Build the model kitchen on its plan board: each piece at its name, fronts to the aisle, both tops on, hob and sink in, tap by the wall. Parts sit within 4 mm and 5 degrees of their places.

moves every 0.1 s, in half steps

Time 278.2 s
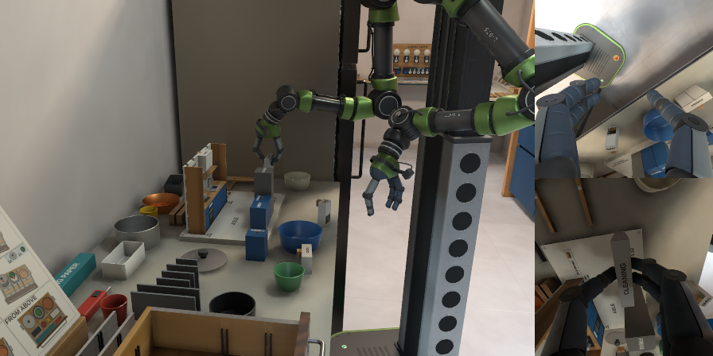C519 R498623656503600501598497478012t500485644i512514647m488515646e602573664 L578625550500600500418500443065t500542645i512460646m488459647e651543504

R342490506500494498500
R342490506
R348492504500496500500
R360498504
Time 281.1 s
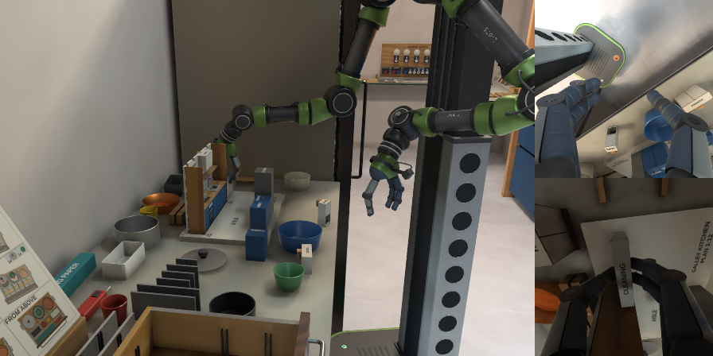C519 R463640655504600500598496483012t500485644i512514646m488514646e563570660 L578625550500600500418500443065t500542645i512460646m488459647e651543504

R502508502
R502510502
R502510502
R502512502
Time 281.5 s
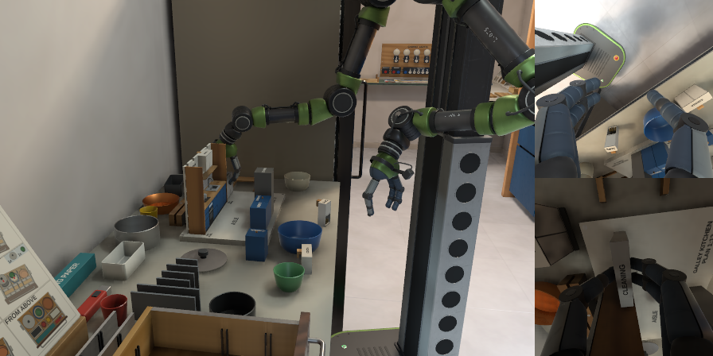C519 R463641655504600499598496483012t500485644i512514646m488514646e562570660 L578625550500600500418500443065t500542645i512460646m488459647e651543504

R504514502
R504514502
R503514504
hold
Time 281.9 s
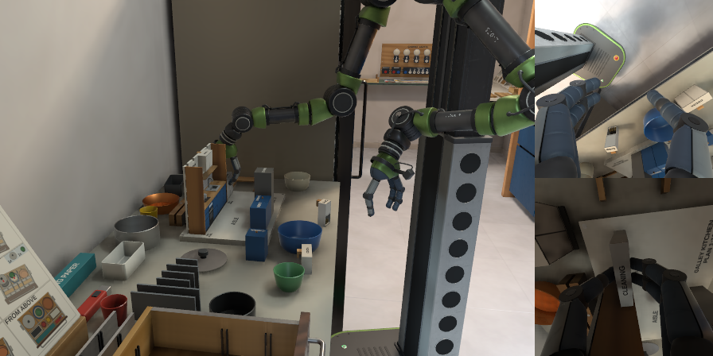C519 R463641655504600500598496483012t500485644i512514646m488514646e562570660 L578625550500600500418500443065t500542645i512460646m488459647e651543504

hold
hold
R503504506494500501500
R503498506489500505500
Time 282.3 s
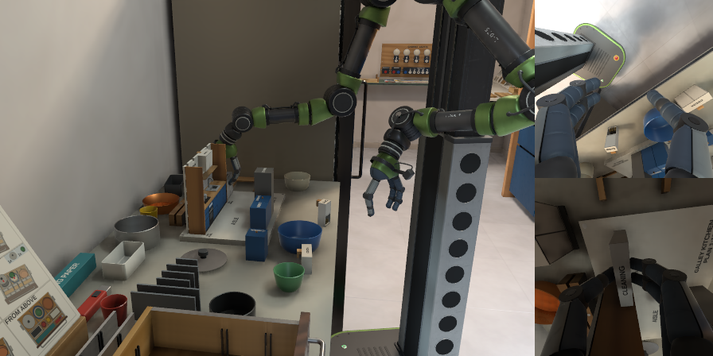C519 R463641655503600498598496483012t500485644i512513646m488514646e562570660 L578625550500600500418500443065t500542645i512460646m488459647e651543504

R503496506489500507500
R503500504
hold
R502502502
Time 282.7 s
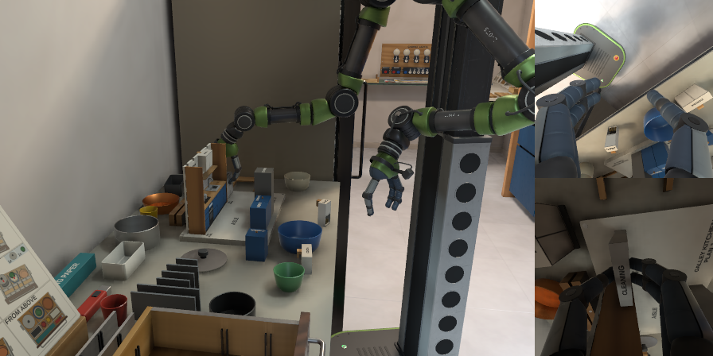C519 R463641656501600495598498483012t500485644i512513646m488514646e564571661 L578625550500600500418500443065t500542645i512460646m488459647e651543504

hold
R500504502
R500504500
R500504498
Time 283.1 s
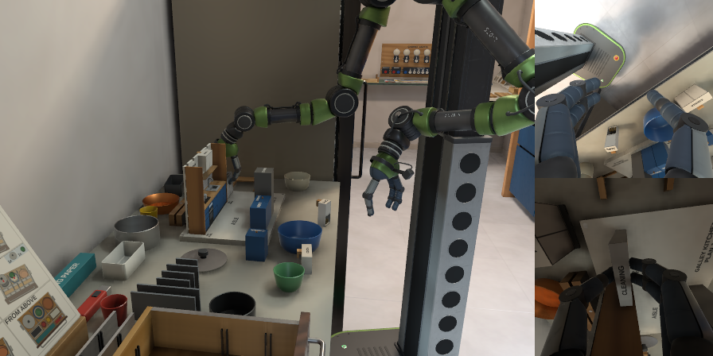C519 R463641656501600495598498483012t500484644i512513646m488514646e564570661 L578625550500600500418500443065t500542645i512460646m488459647e651543504

R504504499
R506504501
R506504503i500484494
R503504504
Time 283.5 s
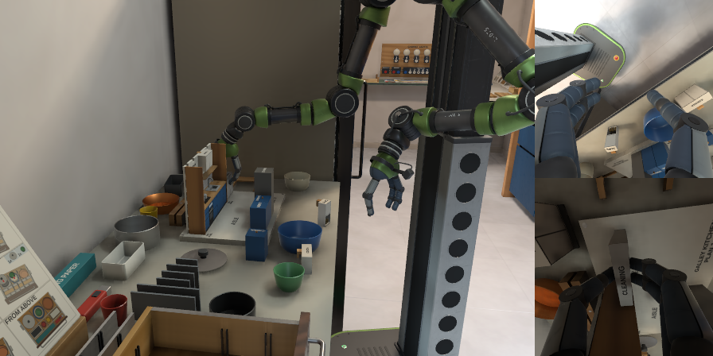C519 R463641655501600495598498483012t500485644i512513646m488514646e565571661 L578625550500600500418500443065t500542645i512460646m488459647e651543504

R501504504
R499506504
R498506502
R498506500
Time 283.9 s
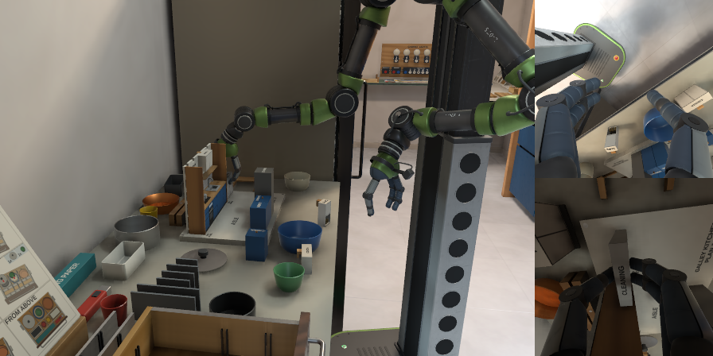C519 R462641656501600495598498483012t500485644i512514646m488514646e564570661 L578625550500600500418500443065t500542645i512460646m488459647e651543504

R500510500
R504512501
R506514503
R506514503
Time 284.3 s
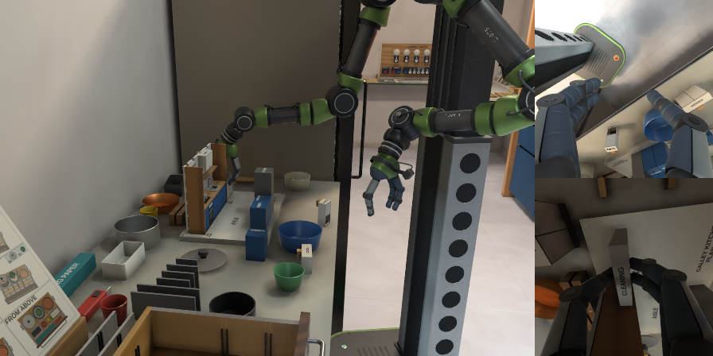C519 R462641655500600495598499483012t500485644i512514646m488514646e564570661 L578625550500600500418500443065t500542645i512460646m488459647e651543504

hold
R503514504
hold
hold
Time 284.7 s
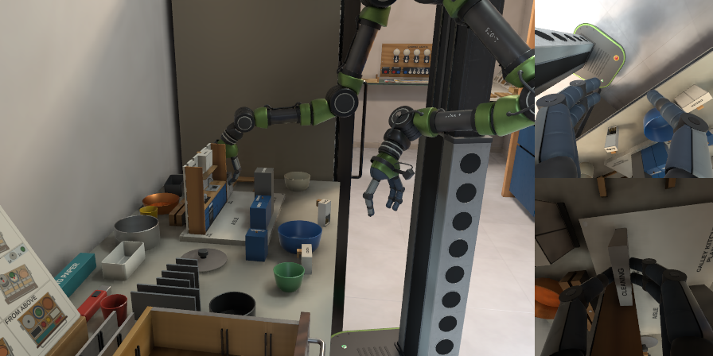C519 R462641655500600494598499483012t500485644i512514646m488514645e564570661 L578625550500600500418500443065t500542645i512460646m488459647e651543504

hold
R505504505494498501500
R507498505487498504500
R505496505487498504500
R503498504
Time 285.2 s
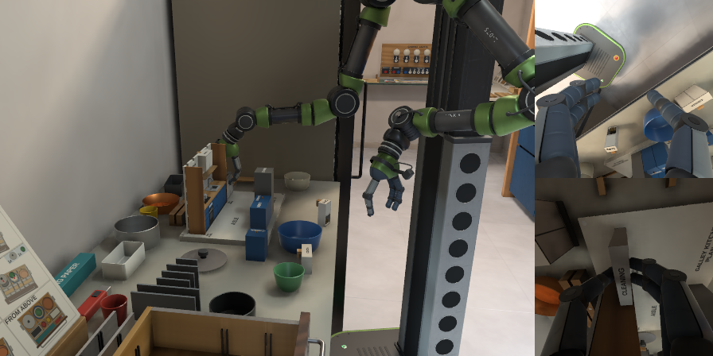C519 R463641655499600490599499483012t500484644i512514646m488514646e566571661 L578625550500600500418500443065t500542645i512460646m488459647e651543504

R502500502
R502502502
R502504500
R500504498
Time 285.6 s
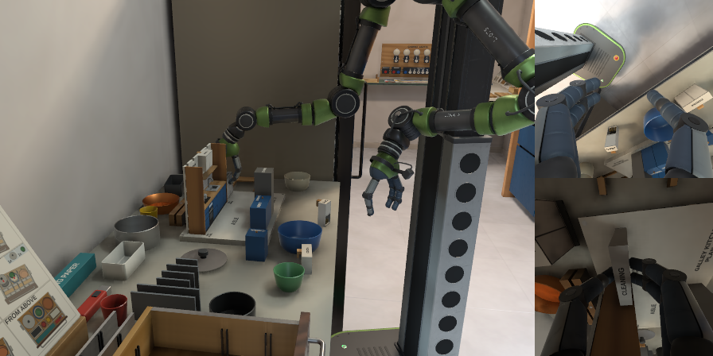C519 R463641656499599489599500484012t500485644i512514646m488514646e566571662 L578625550500600500418500443065t500542645i512460646m488459647e651543504

R502504498
R504504499
R506502501
R506502503
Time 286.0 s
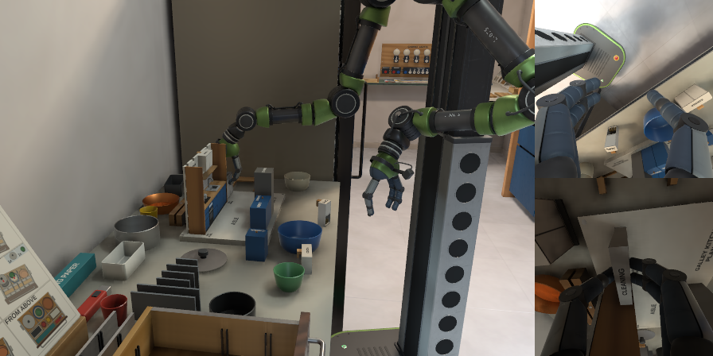C519 R463641655498599489599500484012t500485644i512514646m488514646e566571661 L578625550500600500418500443065t500542645i512460646m488459647e651543504

R503504504
R501504504
R498504502
R498504500
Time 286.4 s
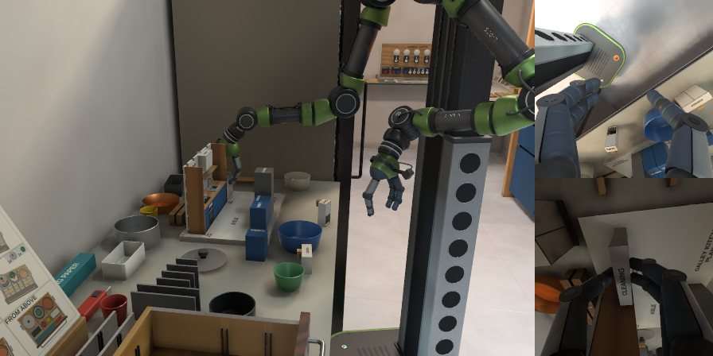C519 R463641656498599489599500484012t500485644i512514646m488514646e566571662 L578625550500600500418500443065t500542645i512460646m488459647e651543504

R500504498
R504504497
R506504497
R508500499
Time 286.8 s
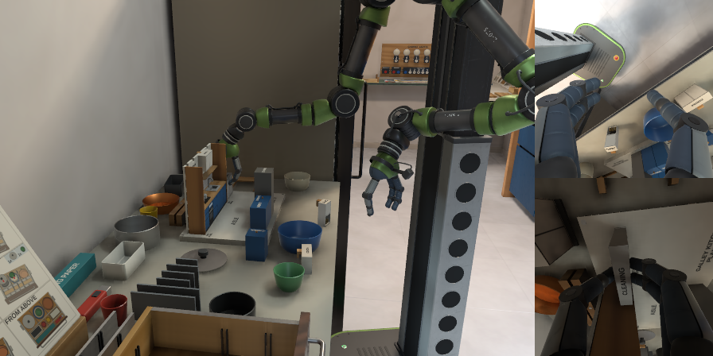C519 R463642655499599489599500484012t500484644i512514646m488514646e566571661 L578625550500600500418500443065t500542645i512460646m488459647e651543504

R507500505
R503500506
R501502504
R500506500
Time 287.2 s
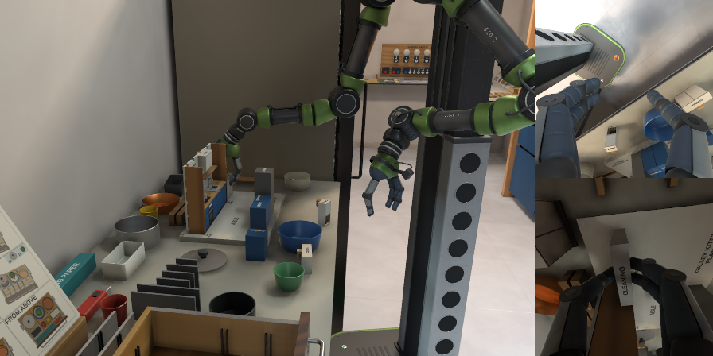C519 R463642656498599489599500484012t500485644i512514646m488514646e566571662 L578625550500600500418500443065t500542645i512460646m488459647e651543504

R500508498
R500508498
hold
hold
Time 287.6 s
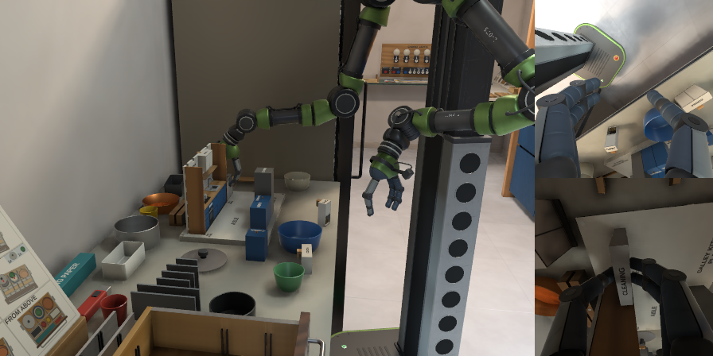C519 R463643656498599489599500484012t500485644i512514646m488514646e566571662 L578625550500600500418500443065t500542645i512460646m488459647e651543504

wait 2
Rt500509497i500492497m500491497
Rt500499500i500499500m500499500
Rt500498500i500501500m500501500
Rt500498500i500503500m500503500
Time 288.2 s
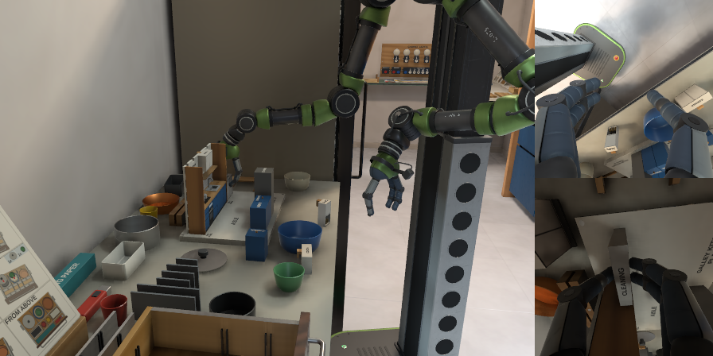C519 R463643655499599489599500484016t500482645i512515647m488515646e566571662 L578625550500600500418500443065t500542645i512460646m488459647e651543504

Rt500499500
hold
R502486502t500496500i500505500m500504500
R502464502i500505500m500504500
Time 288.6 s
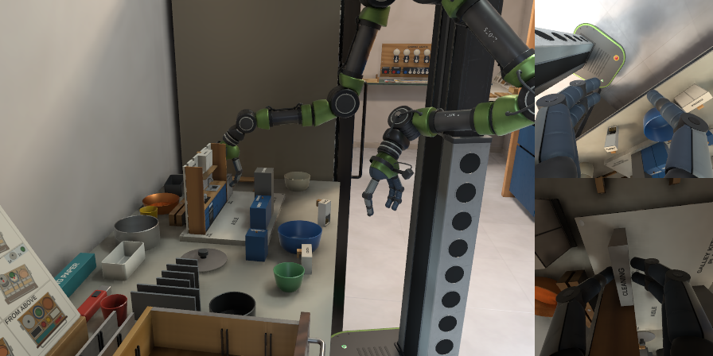C519 R463643656499599488599499484022t500480645i512519646m488518646e566571662 L578625550500600500418500443065t500542645i512460646m488459647e651543504

R502442502
R504426501m500503500
R526428499500504500500t500492500i500509500m500509500
R565446496500508500500t500485501i500515500m500515501
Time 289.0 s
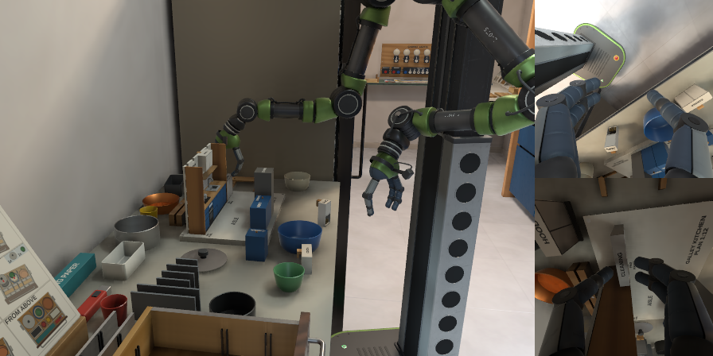C519 R464632656498599489598500483034t500474645i512525647m488525646e568571662 L578625550500600500418500443065t500542645i512460646m488459647e651543504

R606470494502512498500
R637488488504514497500
R650498479504516497500t500497500m500504500
R655504470504518497500
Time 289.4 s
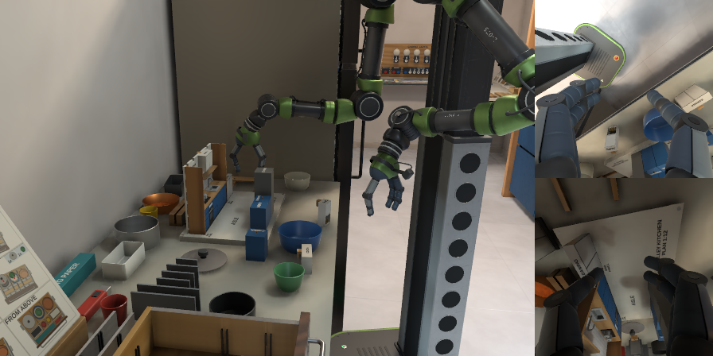C519 R485630653498600491597499475055t500463646i512536647m488535647e586574662 L578625550500600500418500443065t500542645i512460646m488459647e651543504

R653506459504518497500
R650506449504518497500
R643508438504518497500
R639508427506518497500
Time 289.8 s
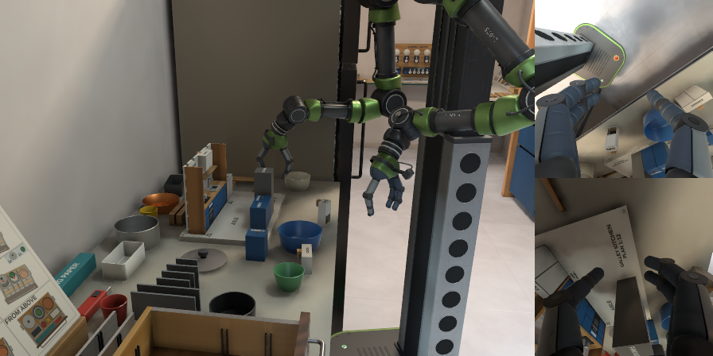C519 R509631645499600494594499465056t500463646i512536647m488536647e606573667 L578625550500600500418500443065t500542645i512460646m488459647e652543504

R632508416506520499500
R625508407504520499500
R616508396504520499500
R605508387504518499500
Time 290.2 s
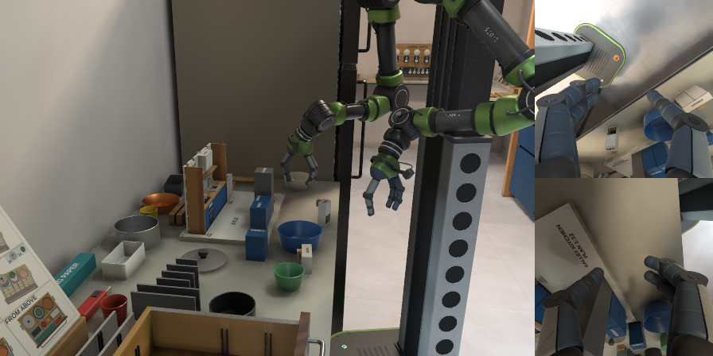C519 R528632630499600497590500456056t500463646i512536647m488536647e611570678 L578625550500600500418500443065t500542645i512460646m488459647e651543504

R596508381504518497500
R586508378504516497500
R570506392502514496500
R552504414502510496500
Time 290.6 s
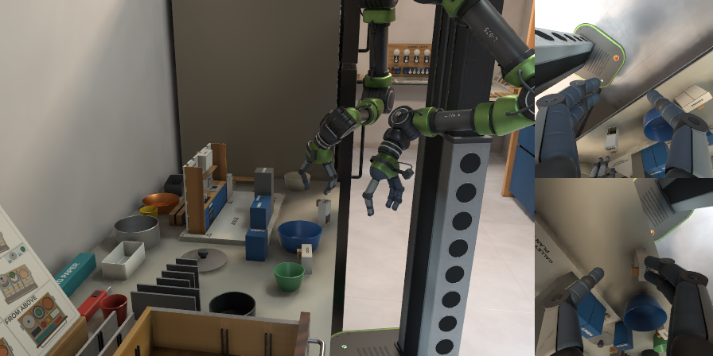C519 R541633612499600500586501448056t500463646i512536647m488536647e600572679 L578625550500600500418500443065t500542645i512460646m488459647e651543504

R534504442500508498500
R521502464500504498500
R511500481
R505500493
